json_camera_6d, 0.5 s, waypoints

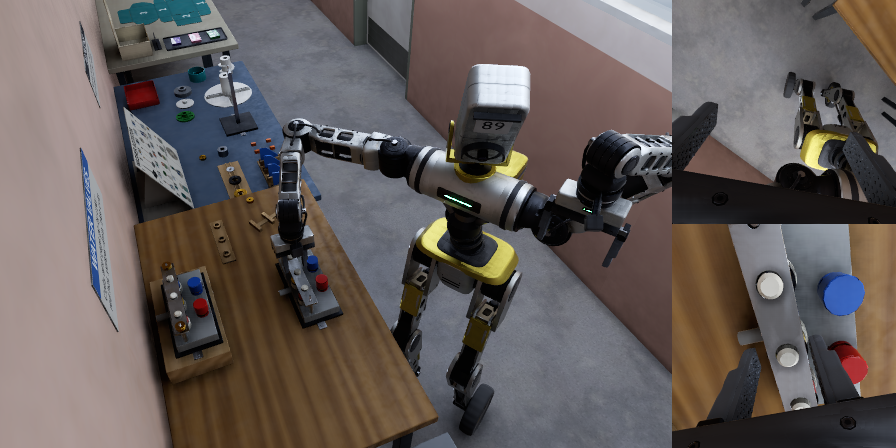R -116 117 1498, 2 72 70, 93 -28 26, 44. L 442 40 970, 2 72 70, -80 -40 44, 110. Base. Camera 2097, -3 -72 -70
{"right": {"position": [-0.116, 0.117, 1.498], "rotation": [-0.378, -0.639, 0.670, 0.926, -0.278, 0.257], "gripper": 0.044}, "left": {"position": [0.442, 0.040, 0.970], "rotation": [-0.594, 0.572, -0.565, -0.804, -0.401, 0.440], "gripper": 0.110}, "base": [0.000, 0.000, 0.000]}

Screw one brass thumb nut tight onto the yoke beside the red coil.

{"right": {"position": [-0.196, 0.006, 1.623], "rotation": [-0.510, -0.590, 0.626, 0.860, -0.371, 0.351], "gripper": 0.047}, "left": {"position": [0.442, 0.039, 0.970], "rotation": [-0.595, 0.572, -0.565, -0.804, -0.401, 0.440], "gripper": 0.110}, "base": [0.000, 0.000, 0.000]}
